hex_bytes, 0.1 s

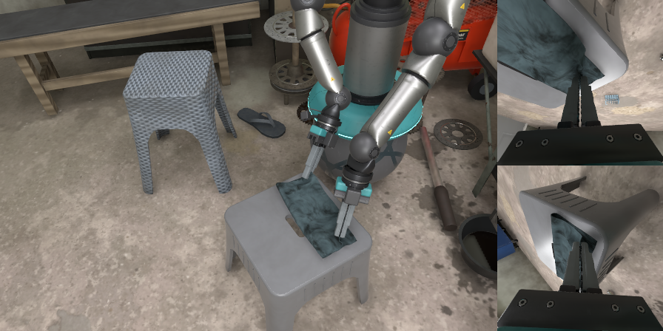R 105 832 726, -39 75 -53, 69 62 37, 2. L 168 834 532, -22 89 -39, 96 12 -26, 2. Camera 1158, -6 73 68, 100 8 0

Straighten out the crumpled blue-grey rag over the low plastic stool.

8138047F8800800800FFF7E18497F27FF7F076DFF6
